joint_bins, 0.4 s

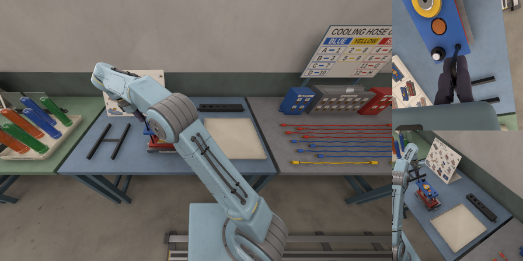R joints -51 44 0 52 -54 125 -75, 457 428 226, -4 -34 -94, -99 15 -1, 5. Torso joints 430. Base. Head 0 47. Camera 20 185 617, 68 0 -73, 0 -100 0

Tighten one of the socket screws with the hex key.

133 139 114 107 141 162 183 0 128 128 128 128 128 128
